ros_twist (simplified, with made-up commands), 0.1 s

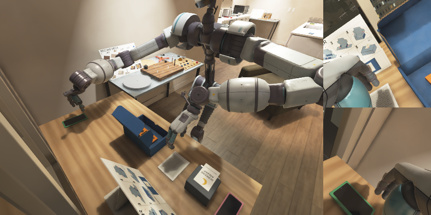R 838 -407 121, -3 0 -100, 17 -98 -1, 66, tips 21 15 153, 30 101 155, 6 101 155. L 595 229 146, 0 0 -100, -100 -2 0, 73, tips 22 -11 153, 30 -104 155, 6 -105 155. Base. Camera 1031 522 751, -57 -54 -62, -70 71 4

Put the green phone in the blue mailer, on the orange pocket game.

right_twist: {linear: {x: 0.105, y: -0.078, z: -0.151}, angular: {x: -0.01, y: 0.01, z: -0.68}}
right_gripper: {position: 0.066}
right_thumb: {thumb_x: 0.000, thumb_y: 0.000, thumb_z: 0.000}
right_index: {index_x: 0.000, index_y: 0.000, index_z: 0.000}
right_middle: {middle_x: 0.000, middle_y: 0.000, middle_z: 0.000}
left_twist: {linear: {x: 0.037, y: 0.142, z: 0.025}, angular: {x: 0.00, y: 0.00, z: 0.00}}
left_gripper: {position: 0.073}
left_thumb: {thumb_x: 0.000, thumb_y: 0.000, thumb_z: 0.000}
left_index: {index_x: 0.000, index_y: 0.000, index_z: 0.000}
left_middle: {middle_x: 0.000, middle_y: 0.000, middle_z: 0.000}
cmd_vel: {linear: {x: 0.000, y: 0.000}, angular: {z: 0.00}}
